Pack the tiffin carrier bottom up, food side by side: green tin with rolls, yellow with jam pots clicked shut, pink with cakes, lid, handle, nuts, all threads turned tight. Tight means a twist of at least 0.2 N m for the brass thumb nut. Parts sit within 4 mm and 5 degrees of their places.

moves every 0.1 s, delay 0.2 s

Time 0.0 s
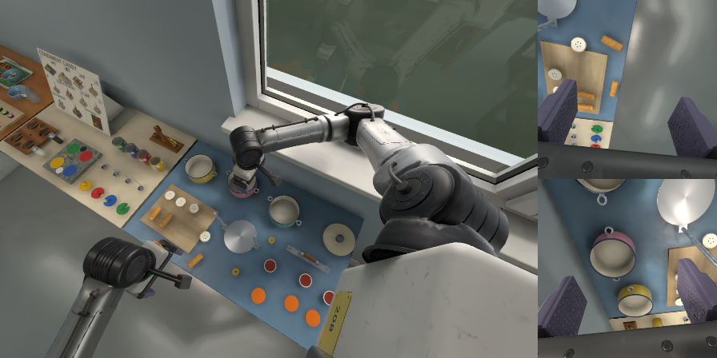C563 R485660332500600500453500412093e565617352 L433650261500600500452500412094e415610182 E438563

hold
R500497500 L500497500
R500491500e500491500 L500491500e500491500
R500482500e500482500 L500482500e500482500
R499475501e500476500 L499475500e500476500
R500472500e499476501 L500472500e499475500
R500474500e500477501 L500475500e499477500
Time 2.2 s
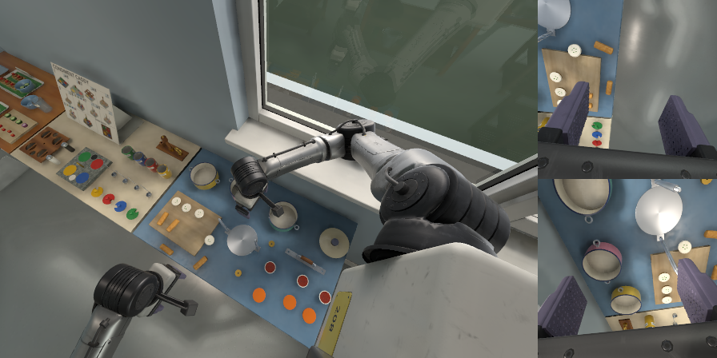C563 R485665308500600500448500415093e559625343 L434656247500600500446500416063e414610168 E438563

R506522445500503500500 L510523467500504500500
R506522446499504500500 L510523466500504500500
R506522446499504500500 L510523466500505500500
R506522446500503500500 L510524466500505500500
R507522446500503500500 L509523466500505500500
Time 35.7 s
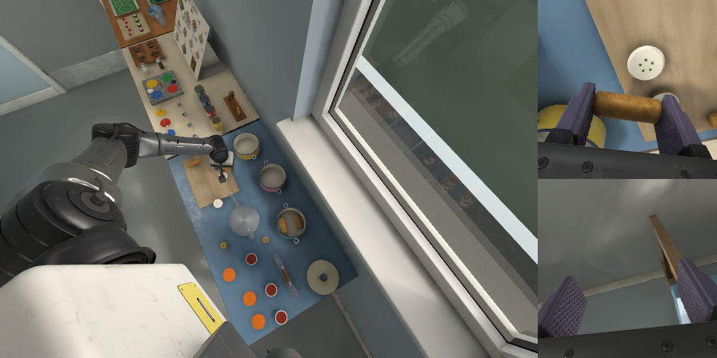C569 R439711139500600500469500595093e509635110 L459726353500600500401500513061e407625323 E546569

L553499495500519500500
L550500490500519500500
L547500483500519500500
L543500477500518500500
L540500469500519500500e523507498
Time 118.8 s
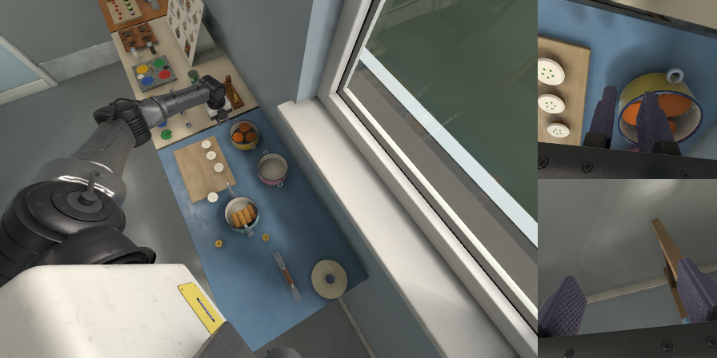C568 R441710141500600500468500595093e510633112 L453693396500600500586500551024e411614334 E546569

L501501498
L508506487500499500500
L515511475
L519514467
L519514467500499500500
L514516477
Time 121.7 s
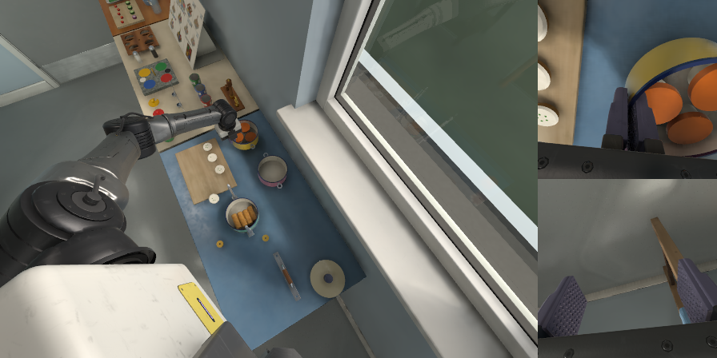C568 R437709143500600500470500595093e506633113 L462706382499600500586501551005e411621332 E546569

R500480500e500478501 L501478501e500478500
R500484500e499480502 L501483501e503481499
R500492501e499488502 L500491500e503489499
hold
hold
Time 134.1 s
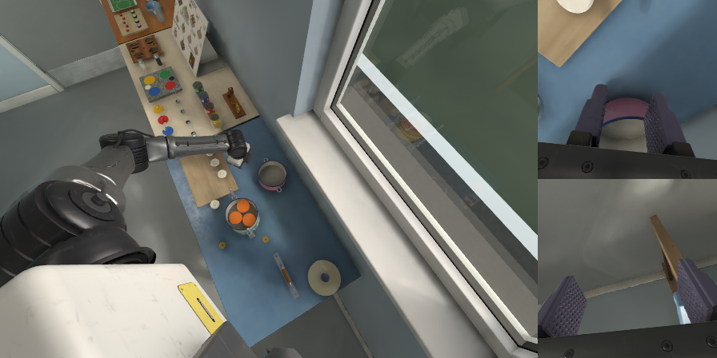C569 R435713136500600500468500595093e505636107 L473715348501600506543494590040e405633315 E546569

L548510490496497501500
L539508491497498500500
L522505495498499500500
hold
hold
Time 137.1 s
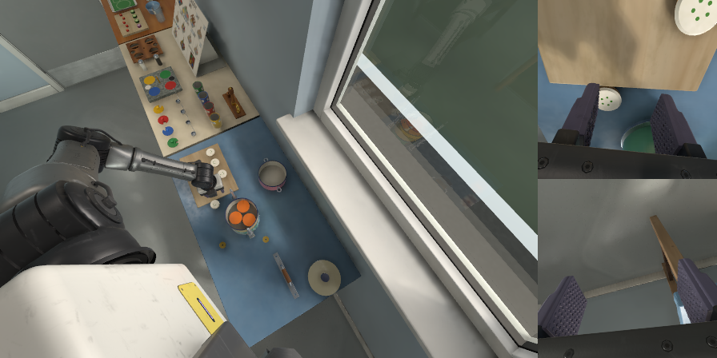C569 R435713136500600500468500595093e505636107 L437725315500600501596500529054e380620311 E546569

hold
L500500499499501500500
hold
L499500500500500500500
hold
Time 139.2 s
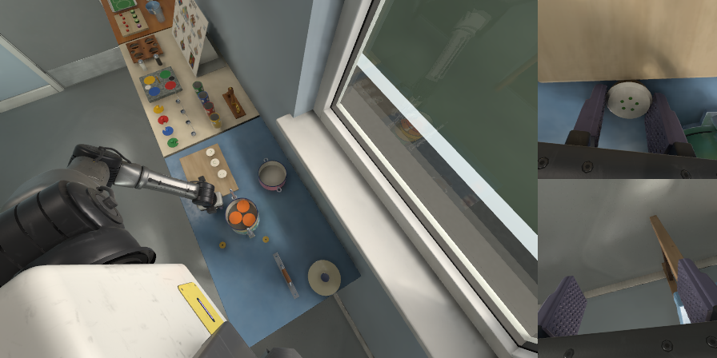C569 R435713136500600500468500595093e505636107 L436737306500600500597500523041e383629304 E546569

hold
L499481503500499500500
L498465508500498500500
L492464524500493500500
L488474539500488500500
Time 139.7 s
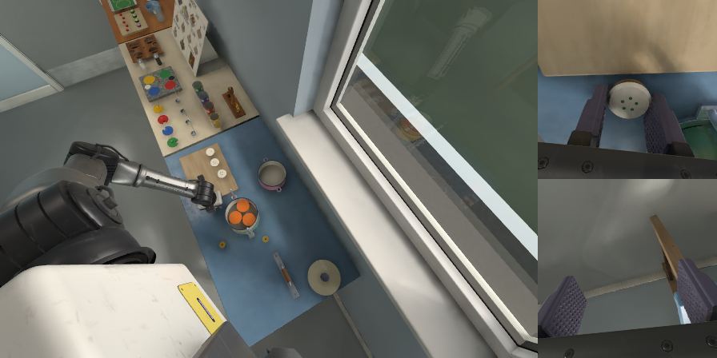C569 R435713136500600500468500595093e505636108 L436730307500600500597500525040e380624307 E546569

L490482548500484500500e495480513
L498487549500482500500
L514492540499481500500
L532495531500481500500
L546498521500482500500
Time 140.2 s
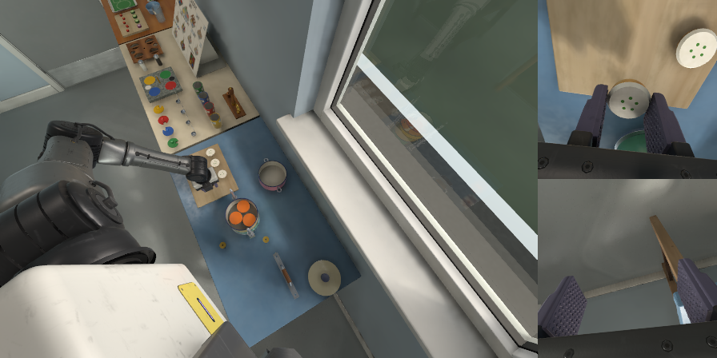C569 R435713136500600500468500595093e505636107 L434721329500600500586500550040e379616314 E546569

L553500514500483500500
L555500511500484500500
L556500511501484500500
L555500512501484500500
L555500511500484500500
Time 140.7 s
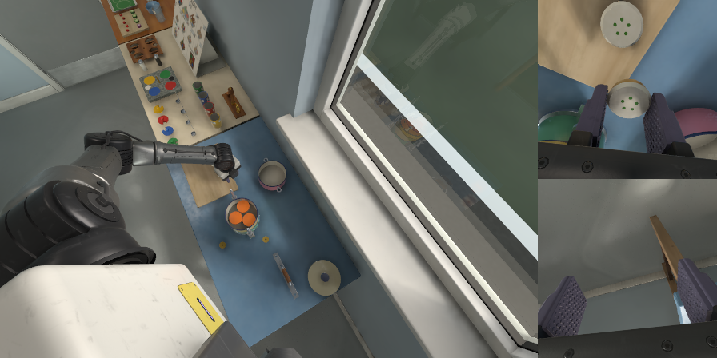C569 R435713136500600500468500595093e505636107 L461721337500600500567500574040e396630313 E546569

L555499511500484500500
L555499511500484500500
L547500510500486500500
L537500508500489500500
L520500504501494500500
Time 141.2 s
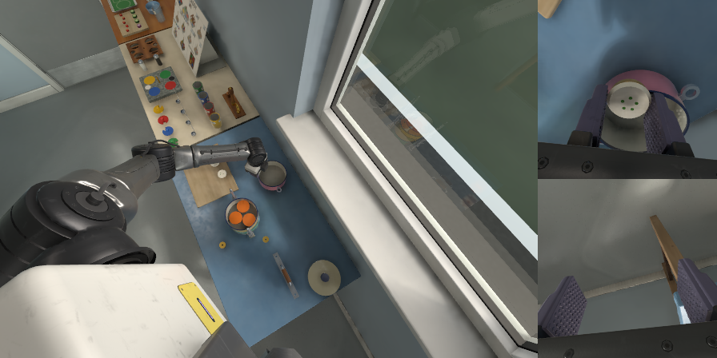C569 R435713136501600500468500595093e505636107 L488721343500600499543500590040e420640313 E546569

hold
L500500500
hold
hold
hold
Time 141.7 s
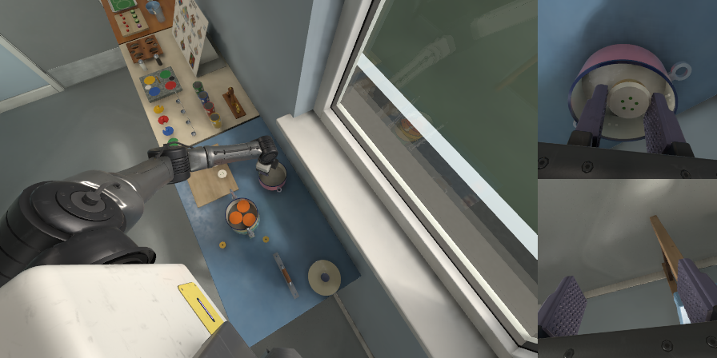C569 R435713136500600500468500595093e505636108 L493720344500600500539500592040e426641313 E546569

L499502500
L500511500
L500521500
L501526499
L500526500
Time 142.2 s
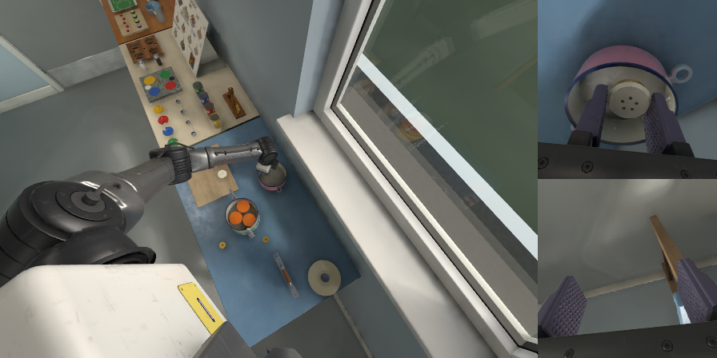C569 R435713136500600500468500595093e505636107 L493723344500600500539500592040e426642312 E546569

L500521500
L500515500
L500509500
L500504500500500500507
L500501501
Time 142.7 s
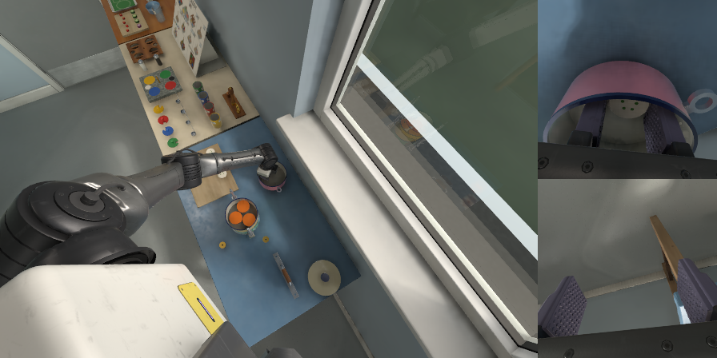C569 R435713136500600500468500595093e505636107 L494735344500600500539500592040e434644309 E546569

hold
L500500500
hold
hold
hold
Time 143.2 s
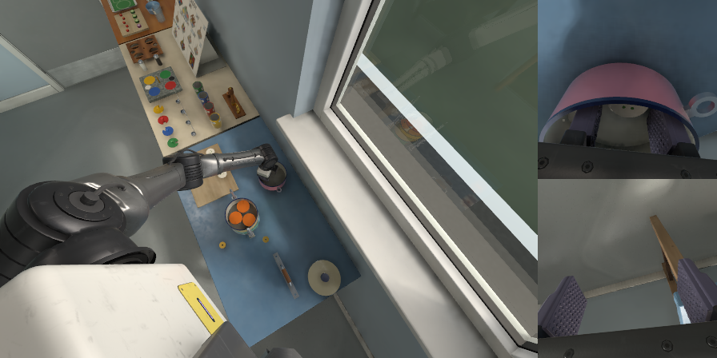C569 R435713136500600500468500595093e505636107 L494735344500600500539500592047e435644309 E546569

hold
L500483500
L498465500
L490457501
L481462501500499501507
L466478500499498501500
L454495500499497500500
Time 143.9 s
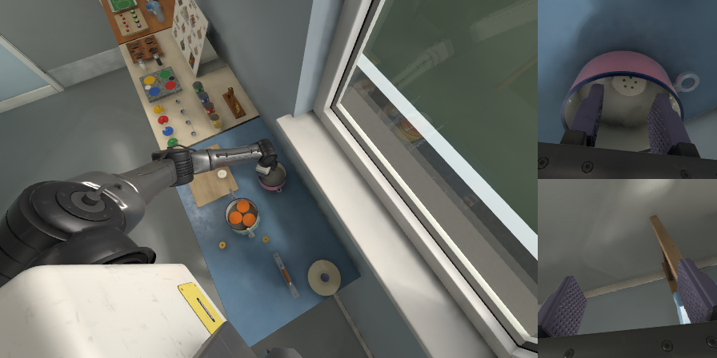C569 R435713136500600500468500595093e505636108 L491722344500600501539499592047e422641313 E546569

L446505499499497500500
L446506499500497500500
L448506500500497500500
L447506501500497500500
L447506501500497500500
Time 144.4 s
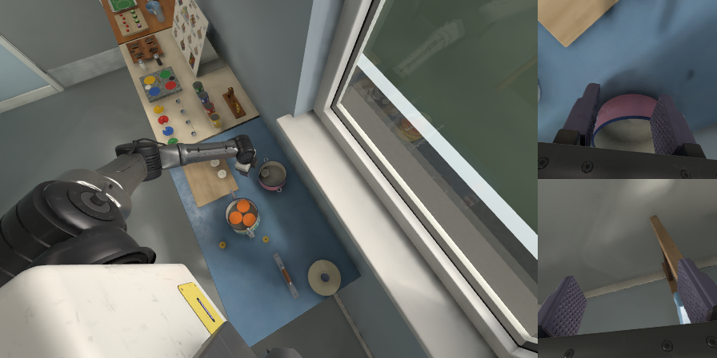C569 R435713136500600500468500595093e505636108 L467720344500600500534500594054e401634312 E546569

L449505500500497500500
L456505499500497500500
L465504500500498500500
L480503500
L493501501
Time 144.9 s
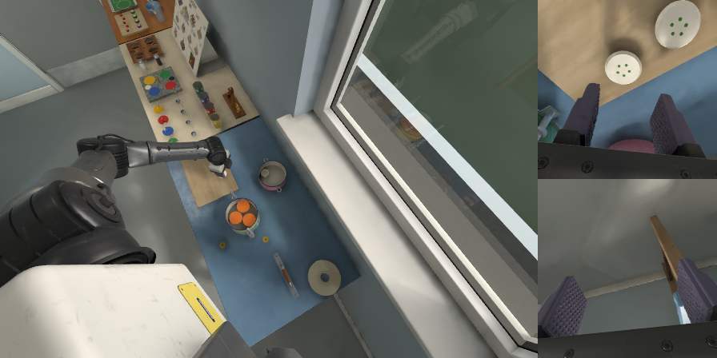C569 R435713136500600500468500595093e505636107 L444722344500600500529500596054e388627310 E546569

L500500500
hold
L500502500
L502513500
L504525500
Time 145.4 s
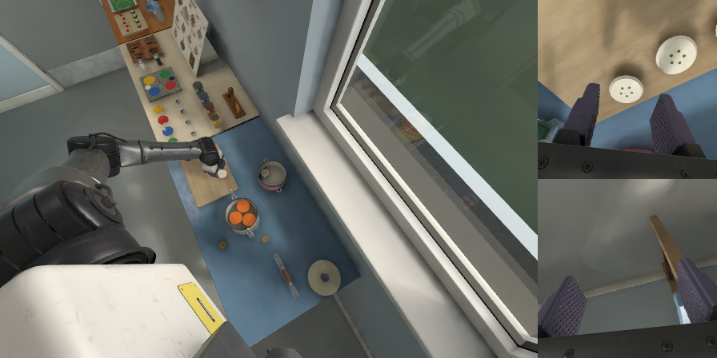C569 R435713136500600500468500595093e505636107 L439723344500600500529500596054e385625310 E546569

L504528498
L502522499
L500512501
L500504501
hold
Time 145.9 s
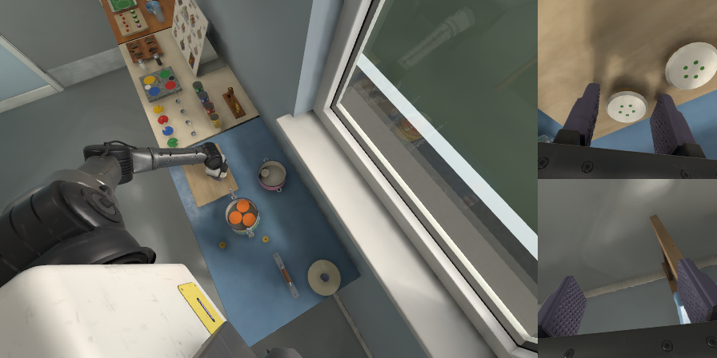C569 R435713136500600500468500595093e505636108 L440734344500600500529500596054e392633308 E546569

L500500499500500500487
L500500500
hold
hold
hold
hold
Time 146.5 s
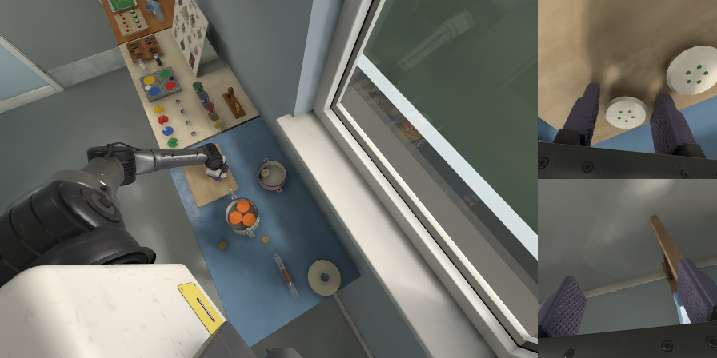C569 R435713136500600500468500595093e505636107 L440734344500600500529500596046e392633308 E546569

L500500500500500500497
hold
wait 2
L501491500
hold
hold
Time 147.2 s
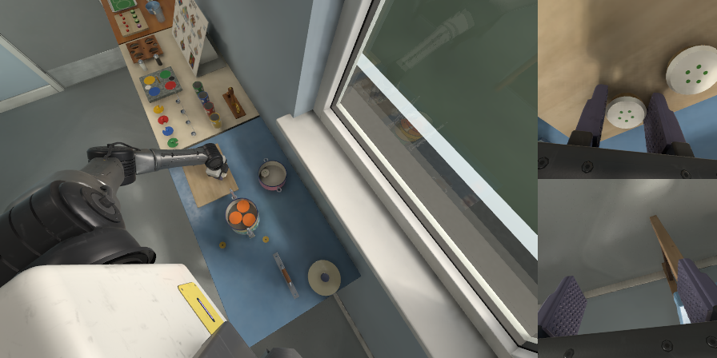C569 R435713136500600500468500595093e505636107 L440734344500600500529500596039e392633308 E546569

hold
hold
hold
L502486500
L507474499
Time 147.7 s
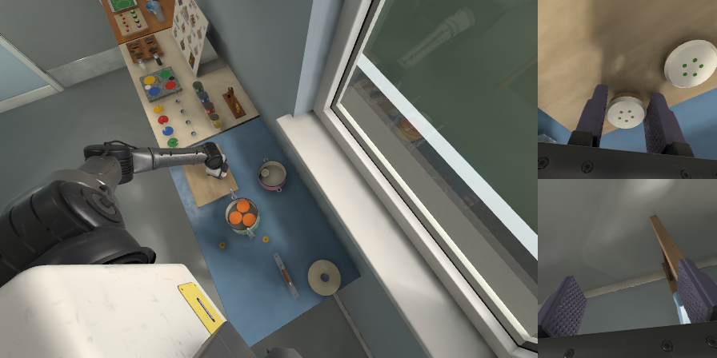C569 R435713136500600500468500595093e505636108 L440732344500600500529500596039e391631308 E546569

L523473499501501498500
L542483497501502497500
L556491494501503497500
L558494495502503497500
L556496496502502497500
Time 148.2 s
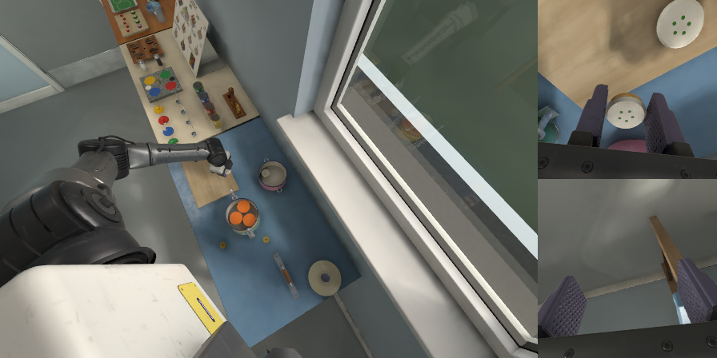C569 R435713136500600500468500595093e505636107 L452722343503600501530498595039e393631310 E546569

L556497495502502496500
L557498495502503496500
L557498495502503497500
L556499495502503497500
L555500495502502497500
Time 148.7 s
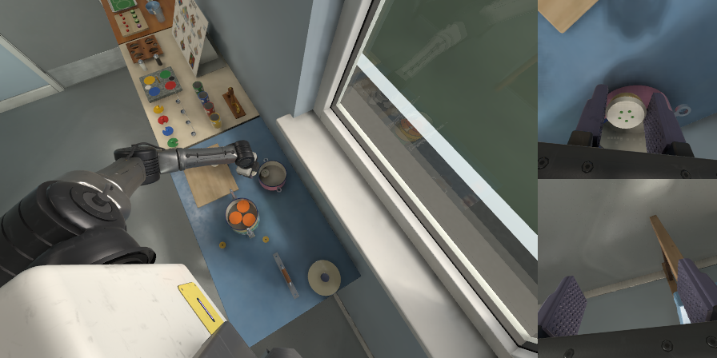C569 R435713136500600500468500595093e505636107 L482721341509600505535493594039e412640310 E546569

L548500496502502497500
L539499497502502498500
L521499498
L507500499
L499500500500500499500
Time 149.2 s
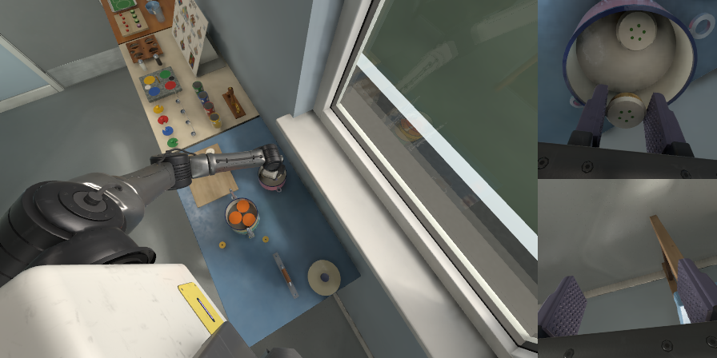C569 R435713136500600500468500595093e505636107 L506720339513599507538488592039e429644309 E546569

hold
hold
hold
L500511500
L500522500
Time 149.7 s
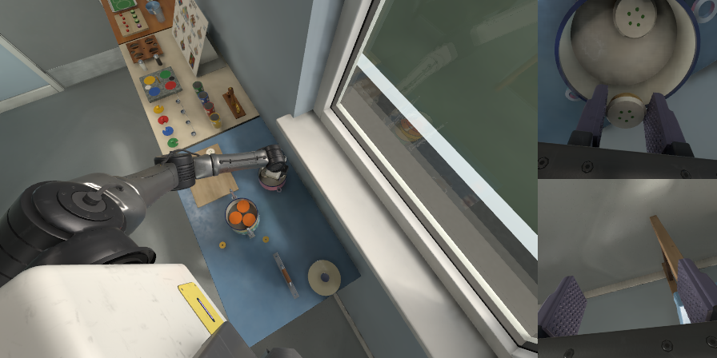C569 R435713136500600500468500595093e505636107 L507720339514599508538488592039e429644309 E546569

L500528499
L500526500
L500521501
L500515500
L500508500
